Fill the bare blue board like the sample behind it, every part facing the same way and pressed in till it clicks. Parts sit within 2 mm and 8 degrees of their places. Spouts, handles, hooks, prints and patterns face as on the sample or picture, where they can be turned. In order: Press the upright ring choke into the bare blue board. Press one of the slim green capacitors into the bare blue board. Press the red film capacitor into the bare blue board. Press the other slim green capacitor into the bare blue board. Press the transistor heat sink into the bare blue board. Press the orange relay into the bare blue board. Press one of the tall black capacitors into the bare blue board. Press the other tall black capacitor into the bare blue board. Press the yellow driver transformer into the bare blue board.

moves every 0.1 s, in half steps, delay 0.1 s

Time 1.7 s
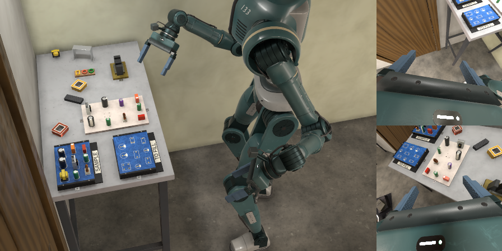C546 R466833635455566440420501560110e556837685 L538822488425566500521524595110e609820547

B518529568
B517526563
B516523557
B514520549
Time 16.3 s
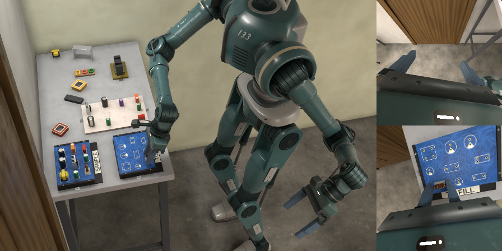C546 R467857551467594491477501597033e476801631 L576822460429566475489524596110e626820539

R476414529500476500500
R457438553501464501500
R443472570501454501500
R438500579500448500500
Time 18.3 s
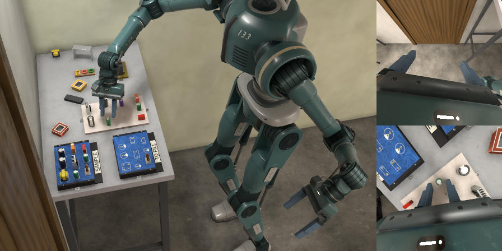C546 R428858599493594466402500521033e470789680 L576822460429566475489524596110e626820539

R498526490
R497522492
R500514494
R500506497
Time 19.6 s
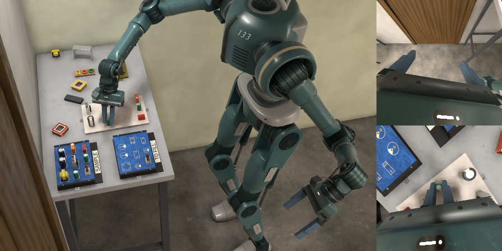C546 R428863597492594466402500521016e470792677 L576822460429566475489524596110e626820539

R510460490500512500500
R527458473500530500500
R544470456500550500500
R550482449500560500500
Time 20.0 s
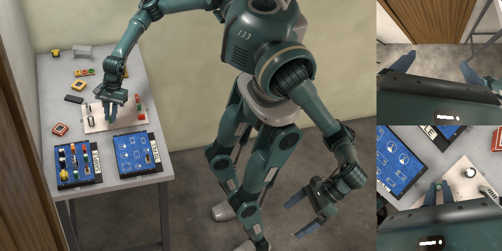C546 R433855592485594469409499542016e469790677 L577822460429566475489524596110e626820539

R550490451499566499500
R548496454499568499500
R546498456497570500500
R545500457500570500500
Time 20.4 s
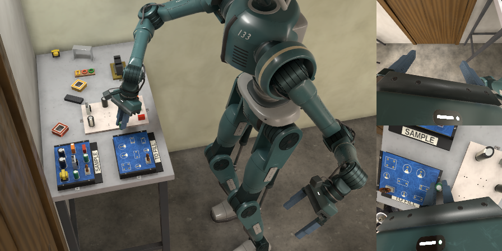C546 R444854581472594479441500581016e469795667 L576822460429566475489524596110e626820539

R547500459500570500500
R548500457500570500500
R551502457500568500500
R553504454499562499500e519514414
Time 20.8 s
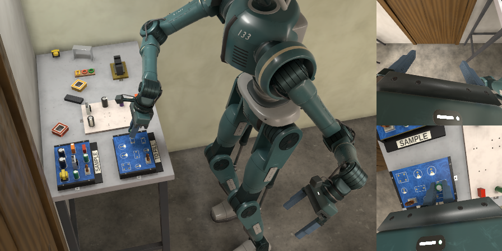C546 R455854572465594497490500599016e473802649 L576822460429566475489524596110e626820539

R553506454497554500500e512498419
R541510464500538500500e507488436
R527516476500522500500e505488459
R512510490500510500500e501492482
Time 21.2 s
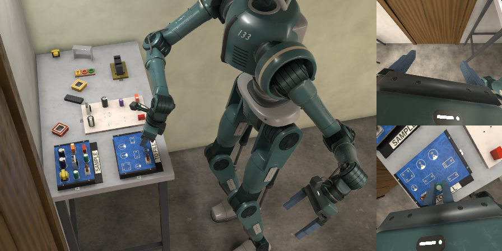C546 R464856564465593507520500598016e475801635 L577822460429566475489524596110e626820539

hold
R500500500499500499500
hold
R501502499
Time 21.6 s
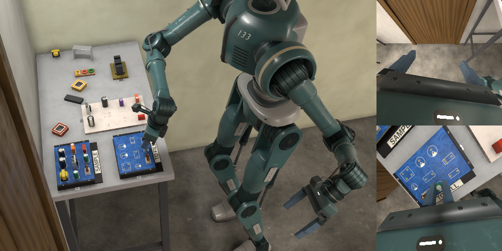C546 R464857564466594507521500598016e475801634 L576822460429566475489524596110e626820539

R501506499500498500500
R500510497
R499512499500498500500
R500512500
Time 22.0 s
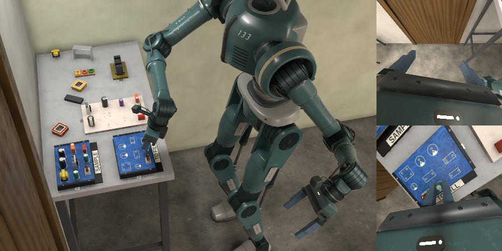C546 R465858563466594507520500598016e475801634 L576822460429566475489524596110e626820539

R501510501
R501510499
hold
hold
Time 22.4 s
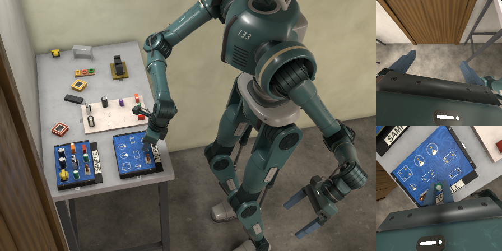C546 R465859564465594507520500598016e476802634 L577822460429566475489524596110e626820539

hold
R501518499500500497500
R503528500
R503524500
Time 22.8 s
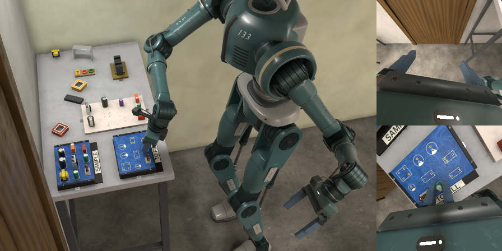C546 R464860564466594507520500598016e476802634 L577822460429566475489524596110e626820539

hold
R503524500500498497500
hold
R503522500
R500512500
R500502500499500499510
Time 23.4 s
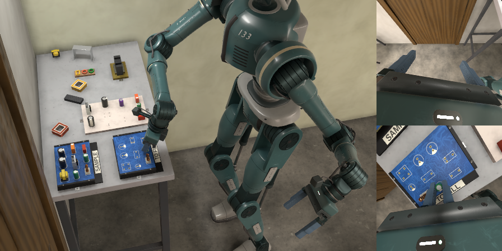C546 R464860563466594507520500598016e476802634 L577822460429566475489524596110e626820539

R500500500499500499508
hold
hold
hold
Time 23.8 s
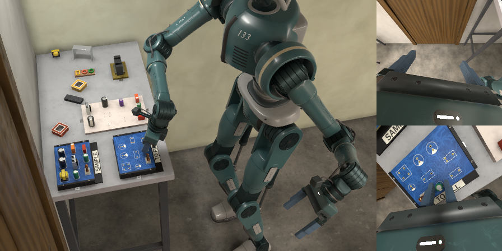C546 R465860564466594507520500598024e476802634 L577822460429566475489524596110e626821539

hold
R500474500
R499450504500498500500e480470504
R498440523500492500500e467456524
R498446547500486500500e465462552
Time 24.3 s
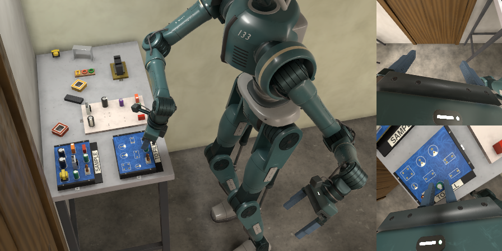C546 R464853564466594506518500598024e472796637 L577822460429566476489524596110e626820539

R494472577501478499500
R491502598500472497503
R491522606500470497500
R491530604501468499500
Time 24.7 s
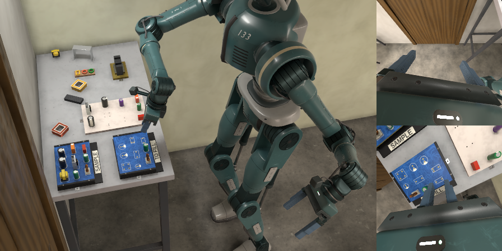C546 R463848579466594501503501600027e467793653 L577822460429566476489524597110e626820539

R492534597501470499500
R492536588500476497500
R493534564501484499500
R493526537501492499500
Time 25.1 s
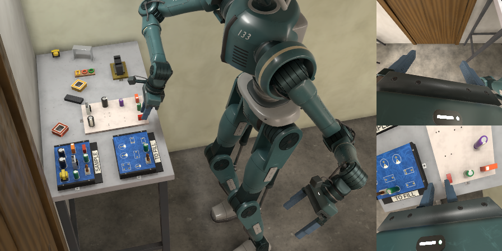C546 R461856603468595493480500598027e471791681 L576822460429566476489524596110e626820539

R495516514
hold
hold
hold
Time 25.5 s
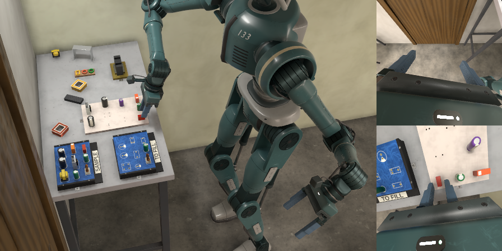C546 R460859606469595493478500597027e472791683 L576822460429566475489524596110e626820539

R496506499
R493514499
R493518499500498500500
R494518497
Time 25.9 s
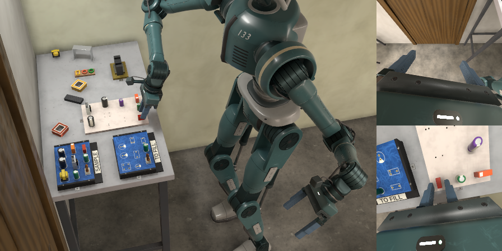C546 R459862605469595493477500597027e472792683 L576822460429566475489524596110e626820539

R494514497
R496510499
hold
hold
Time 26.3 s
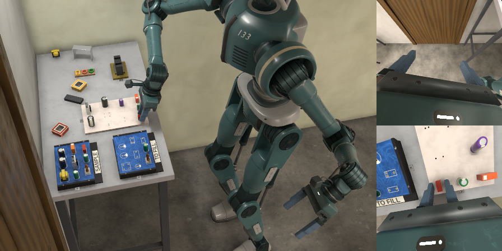C546 R458864605469595493477500597027e472793682 L576822460429566475489524596110e626820539

R501500499500500500473
hold
R500500500
hold
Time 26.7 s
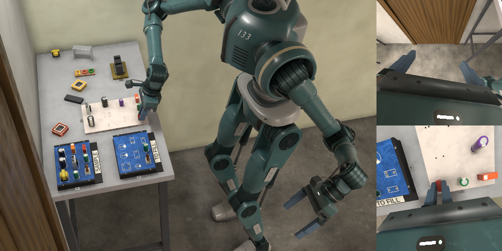C546 R458864605469595493477500597011e472793682 L577822460429566475489524596110e626820539

hold
hold
R500480497500494500500e493484502
R500462492500486500500e489474503
R502460474500464500500e487472499
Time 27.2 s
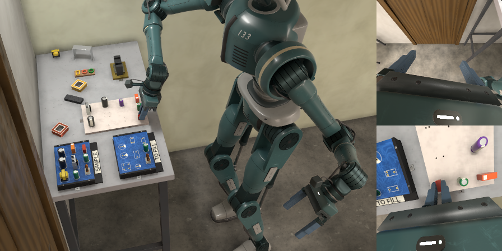C546 R458861605469595491474500597010e471790682 L576822460429566475489524596110e626820539

R504468457501440501500
R505480450501428501500
R505492450500424500500
R507496452499422499500
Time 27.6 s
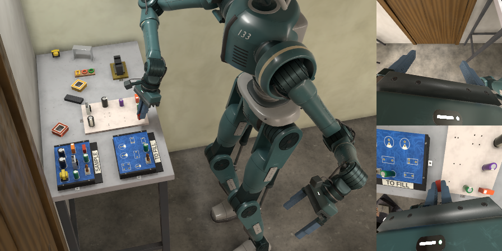C546 R459855596475595479434499575010e468785680 L577822460429566475489524596110e626820540

R508498453500422500500
R508500453500422500500e483478468
R507500452500422500500
R507502452500424500500
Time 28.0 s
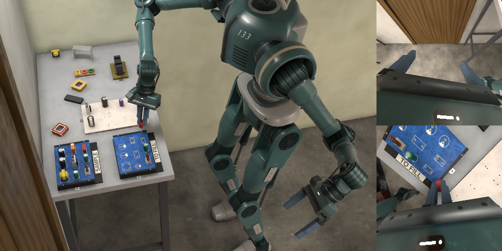C546 R461855585492595469403500526010e465781673 L577822460429566475489524596110e626820539

R508506453500430500500
R506512462499450501500
R503514473499468501500
R502510489
